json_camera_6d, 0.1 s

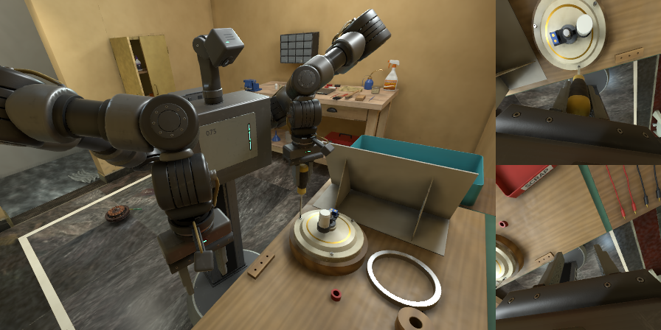R -77 205 441, 7 88 48, -82 32 -47, 56. L 166 45 737, 7 87 48, -93 23 -28, 29. Base. Camera 634, -7 -87 -48
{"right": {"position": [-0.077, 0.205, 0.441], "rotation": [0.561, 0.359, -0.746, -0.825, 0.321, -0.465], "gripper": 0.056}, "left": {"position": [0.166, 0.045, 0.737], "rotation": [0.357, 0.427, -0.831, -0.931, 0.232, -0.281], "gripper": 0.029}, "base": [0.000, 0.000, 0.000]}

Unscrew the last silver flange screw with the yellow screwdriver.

{"right": {"position": [-0.076, 0.206, 0.441], "rotation": [0.560, 0.359, -0.746, -0.825, 0.321, -0.465], "gripper": 0.056}, "left": {"position": [0.166, 0.048, 0.738], "rotation": [0.799, 0.238, -0.552, -0.597, 0.424, -0.681], "gripper": 0.000}, "base": [0.000, 0.000, 0.000]}
